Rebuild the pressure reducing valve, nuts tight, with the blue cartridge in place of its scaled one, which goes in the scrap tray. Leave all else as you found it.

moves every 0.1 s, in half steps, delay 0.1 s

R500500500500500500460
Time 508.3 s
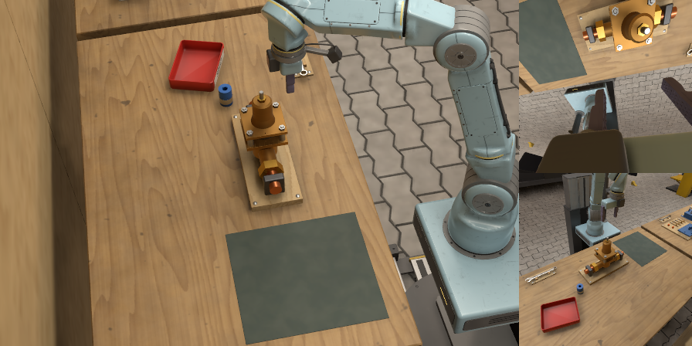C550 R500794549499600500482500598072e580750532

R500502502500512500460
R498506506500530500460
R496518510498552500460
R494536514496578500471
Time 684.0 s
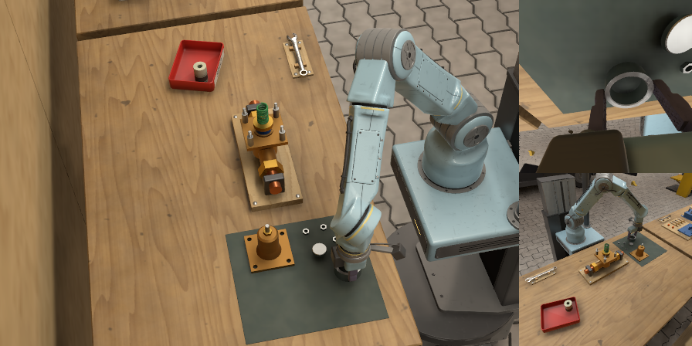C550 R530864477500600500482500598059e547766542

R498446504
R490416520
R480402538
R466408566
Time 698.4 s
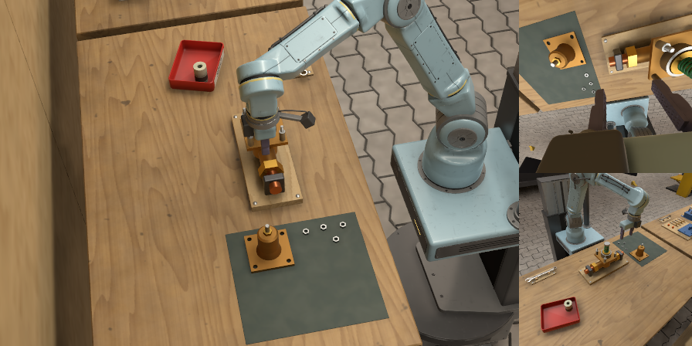C550 R487821521500600501482499598059e551758570

R501536380
R503548386
R501560400
R500564430
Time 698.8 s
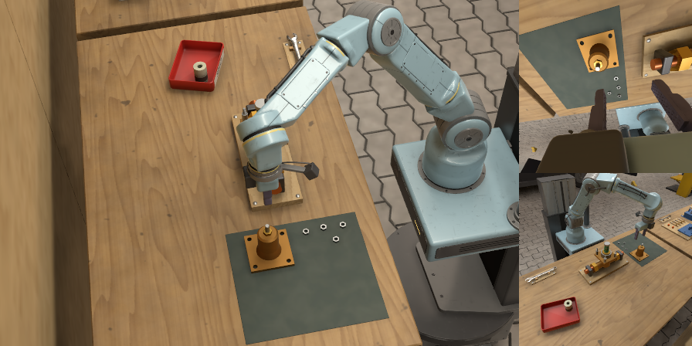C550 R487831496500600500482500598059e540766556

R500562462
R500542488
R500524498
R500510500
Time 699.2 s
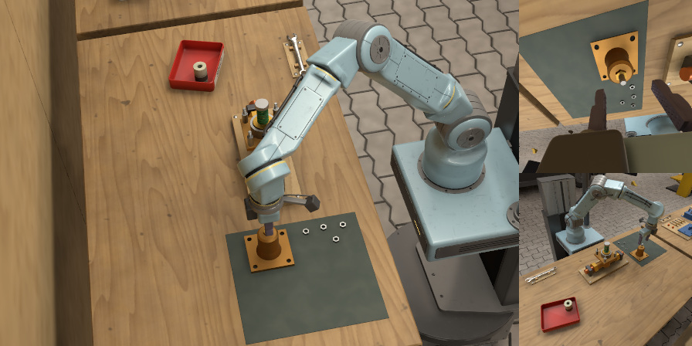C550 R487841491500600500482500598059e537770553

R498504502
R500502500
hold
R500500500
hold
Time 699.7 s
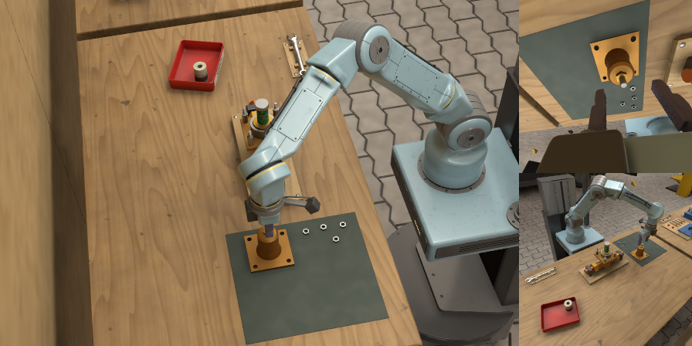C550 R487841491500600500482500598059e537770553

hold
R502520500e490508506
R502540502
R500550502
R502550500
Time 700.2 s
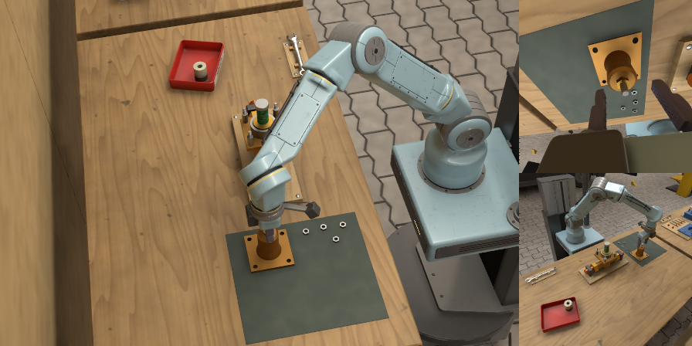C550 R487849492500600500482500598059e534772553

R500548500
R500542500
R500530502
R500518506
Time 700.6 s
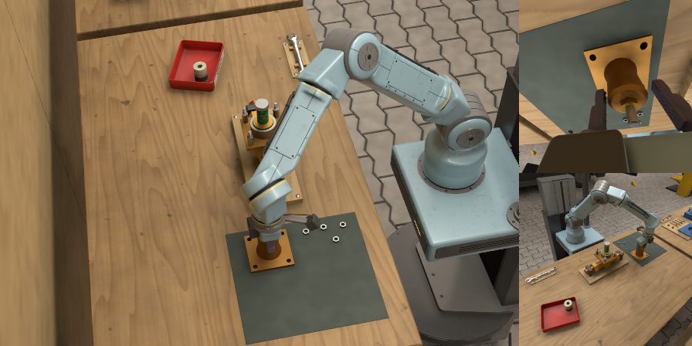C550 R487858492500600500482500598059e531775553

hold
hold
R500500500500500500460
R498500500500498500460
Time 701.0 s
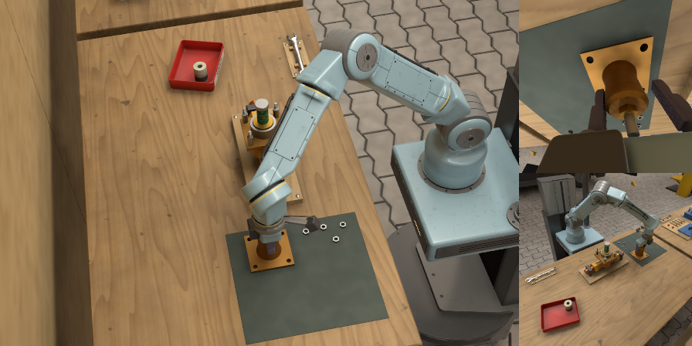C550 R487859492500600500482500598059e531775553

R500500500500500500460
R500500500500500500460
R500500500500500500490
R500500500502500500490
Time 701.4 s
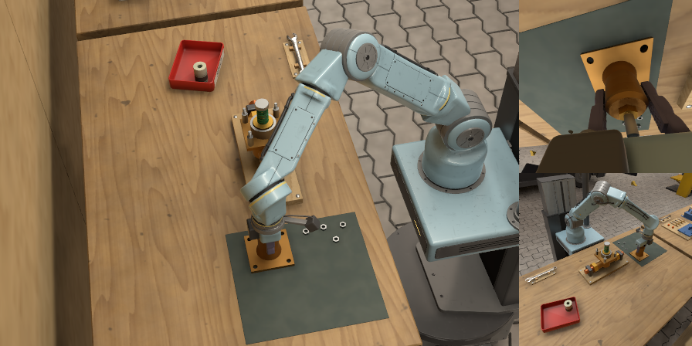C550 R487859492500600500482500598046e531775553

R500500500502500500490
hold
hold
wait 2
R500478504
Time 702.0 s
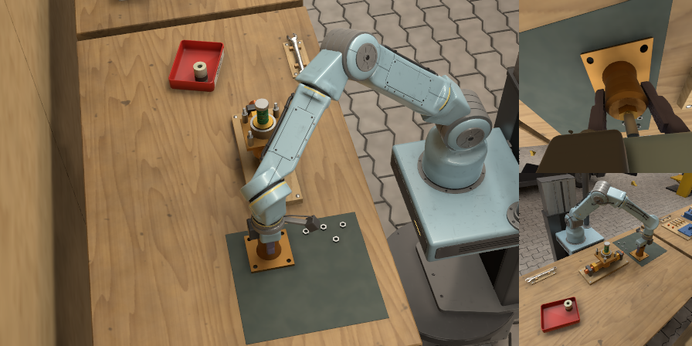C550 R487859492500600500482500598045e531775553

R500452512
R500420534
R500400554
R500398572500500500500e544454552
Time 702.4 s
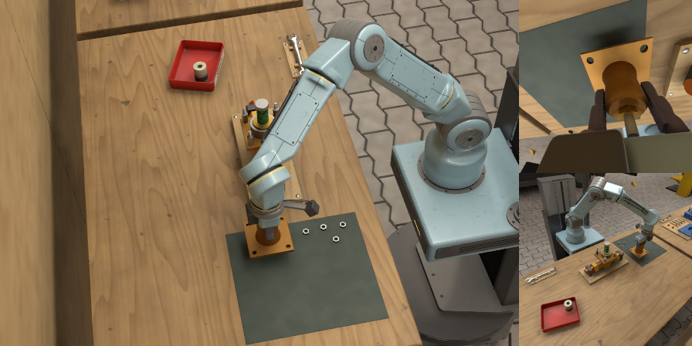C550 R487844499500600500482500598045e538768558

R500406584
R498416594
R500420592
R500420594
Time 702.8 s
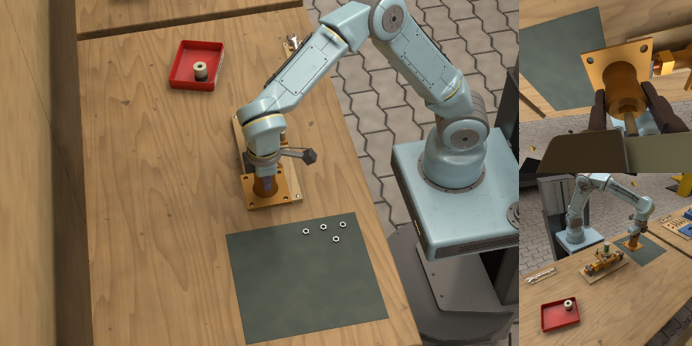C550 R487826518500600500482500598045e548760570

R499418596
R499418596
R497420596
R497426598
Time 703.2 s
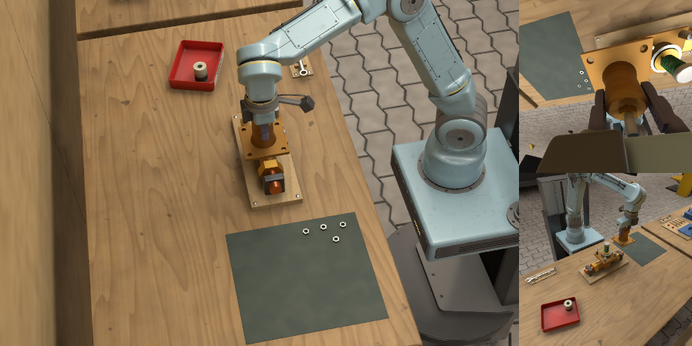C550 R486810539500600500482500598045e559754576

R497434598
R500460586
R500488570e514496524
R500514542500500500500
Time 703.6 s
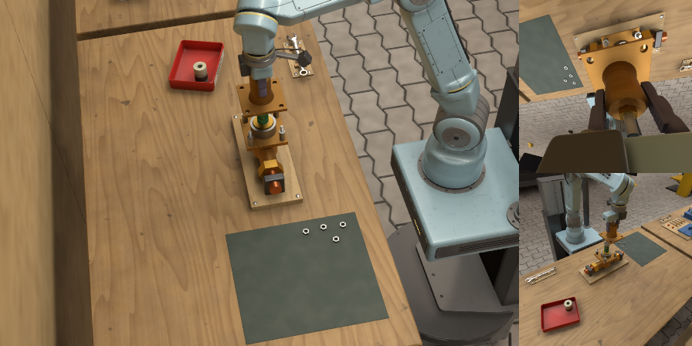C550 R486802558500600500482500598045e564752581

R500526518
R500522502
R500510500
R500502502
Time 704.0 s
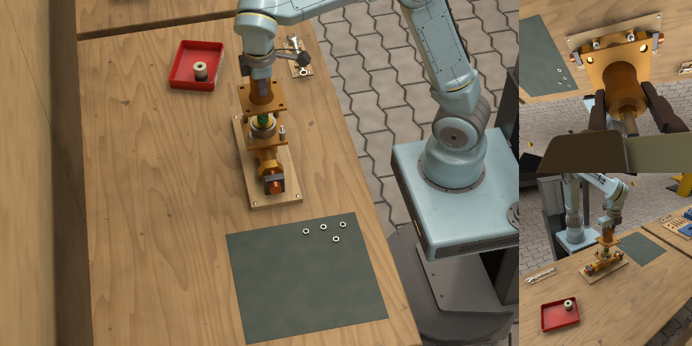C550 R486808560500600499482501598045e564753583

R502500500
hold
hold
hold
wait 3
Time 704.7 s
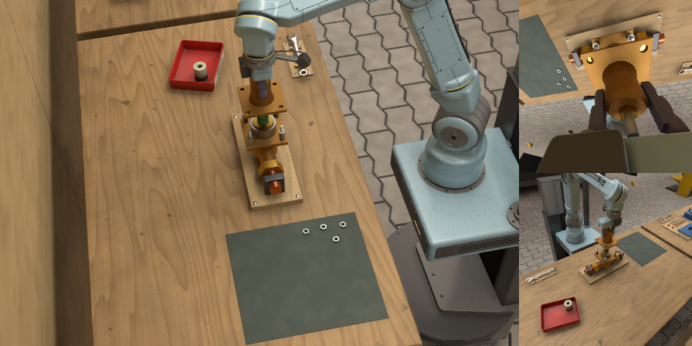C550 R486808560500600499482501598045e564753583

R502494500504500502500
hold
R502494500502500500500
hold
R500496500
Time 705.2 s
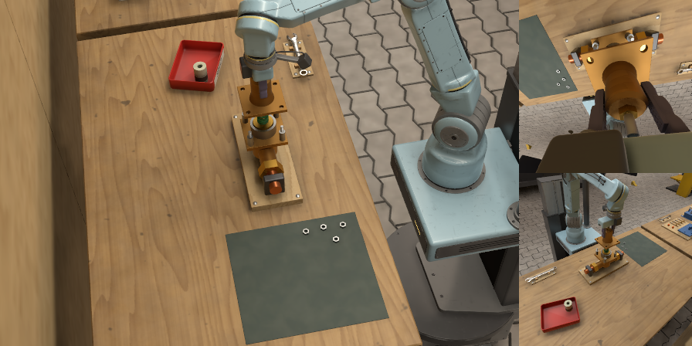C550 R486808560500600500482500598045e564752582

R500500500
R500504502
R500508502
R502512502
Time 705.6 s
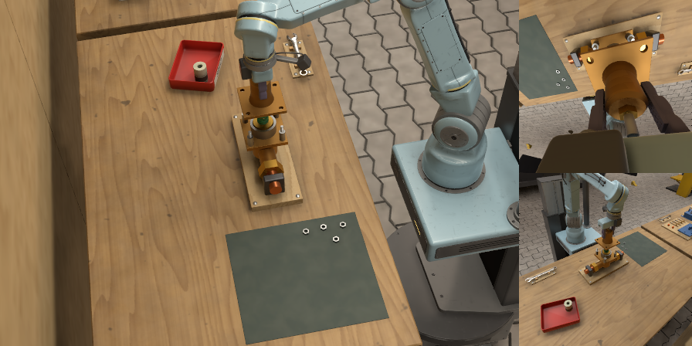C550 R486810560500600500482500598045e564753583

R502522500
R502532500
R500536500
R500532500
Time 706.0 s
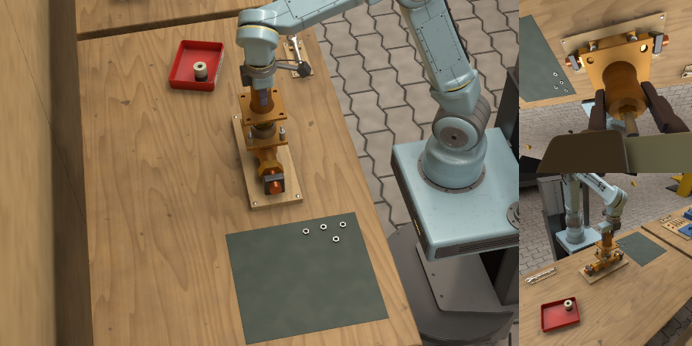C550 R486816560500600500482500598045e563753583

R502524500
R502514500
R502510500
R500512500
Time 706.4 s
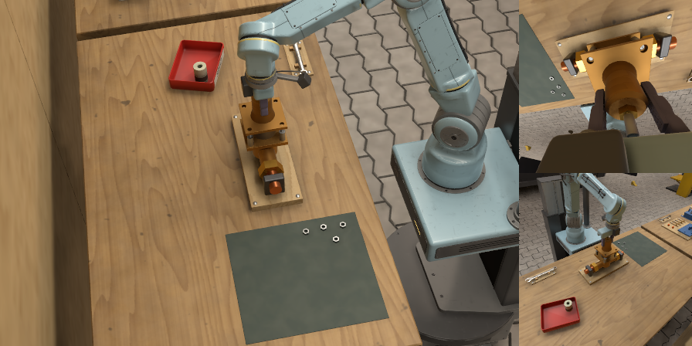C550 R486823560500600500482500598045e562754584

R500512500
R500510500
R502502500
hold
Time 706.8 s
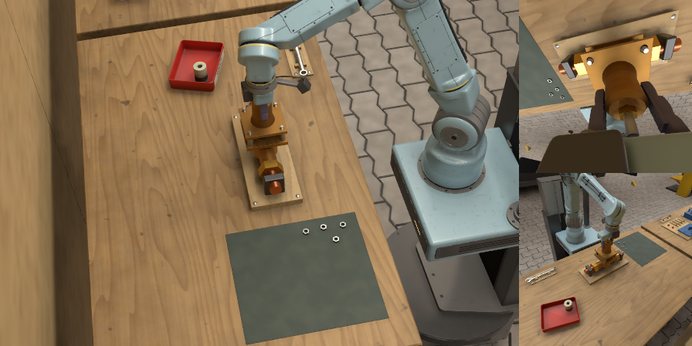C550 R486826560500600500482500598045e561754584

hold
R500502502500500500514
hold
hold
hold
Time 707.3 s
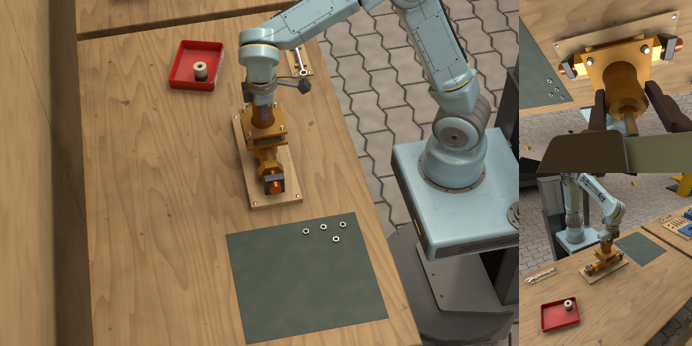C550 R486826560500600500482500598060e561754584

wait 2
R502500498
R502494496
R502476496
R502456496500502500462
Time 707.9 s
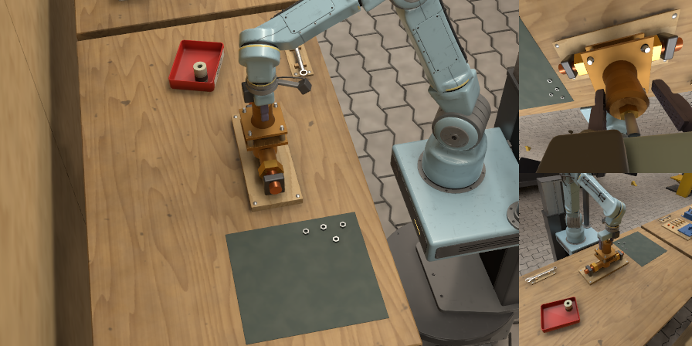C550 R486825559500600500482500598060e561754583

R508442486500514500500
R516444470500528500500
R530478448500548500500
R544514428500564500500
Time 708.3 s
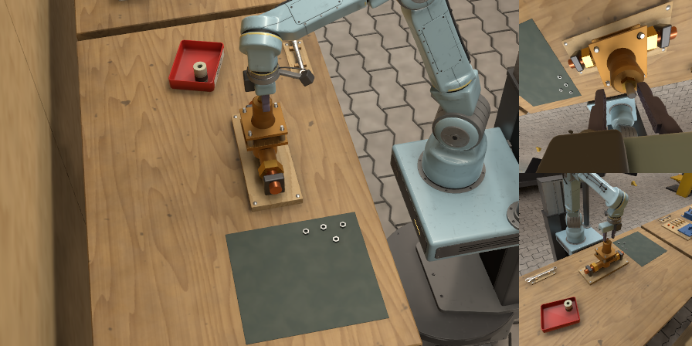C550 R488814556499600501497499600036e566751579

R548536420500570500500
R544546430500568500500
R542548432502568502500
R542548430502566502500
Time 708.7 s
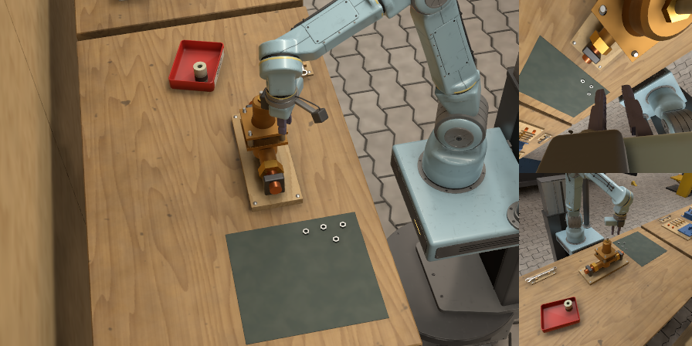C550 R499823539500600500547500588022e570750572

R542548432500566500500
R542546434500566500500
R542546432500566500500
R540546434500564500500
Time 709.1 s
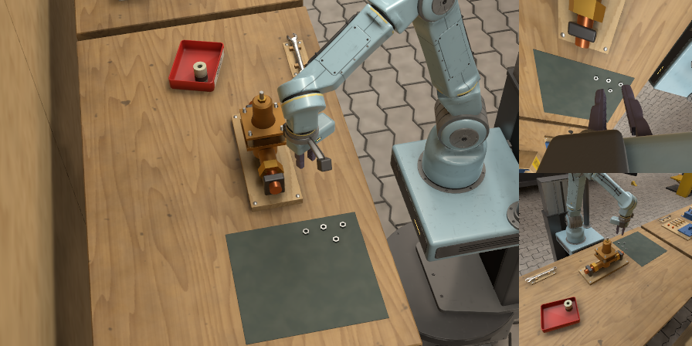C550 R508833524499600501584500555022e569750567

R540550434500564500500
R540552436502562502500
R536566444502556500500
R530588454500548500500
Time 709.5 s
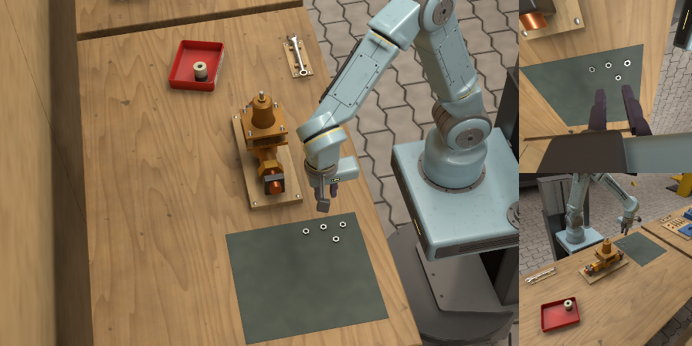C550 R517845510500600502599500511022e565753559

R520586470500530500500
R508570486500514500500
R500546498
R500526500
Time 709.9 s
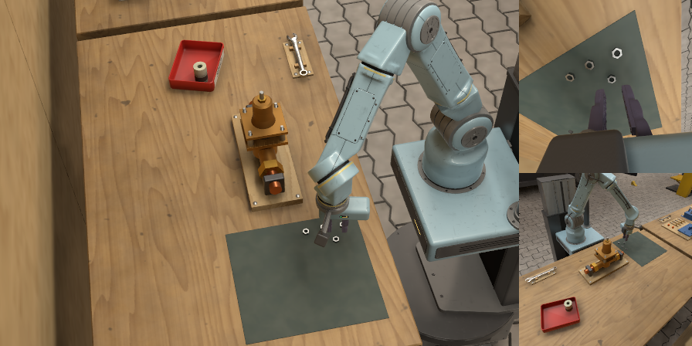C550 R521862505500600503600500491022e557757552

R502512500
R500506500
hold
hold
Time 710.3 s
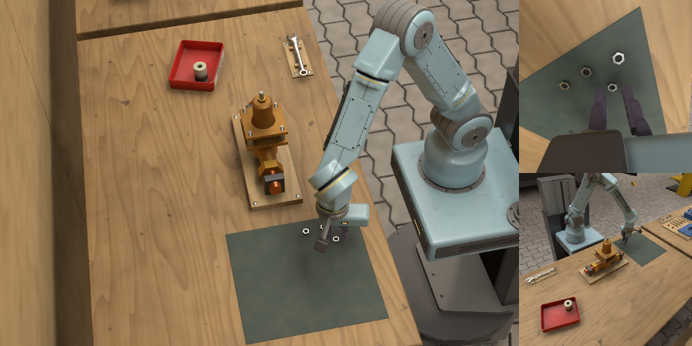C550 R521864505500600502600500491022e556758551

hold
R502510498
R504520496
R504520498500498500500
R504512500
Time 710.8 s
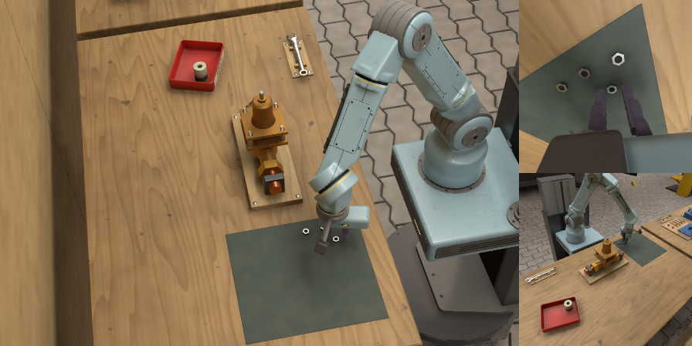C550 R521866504500600502600500491022e555758550

R504506500
hold
hold
R500500500500500500487
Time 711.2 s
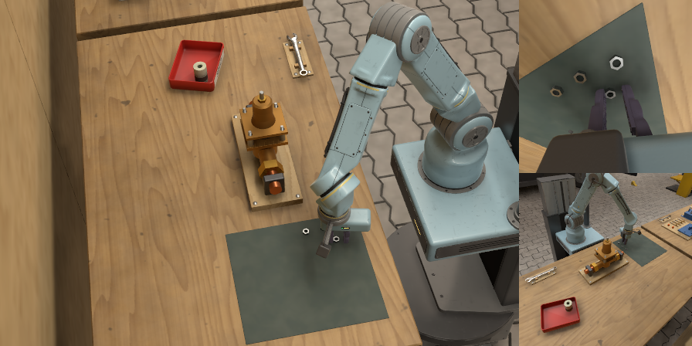C550 R522868504500600502600500492022e555759550

hold
hold
hold
hold
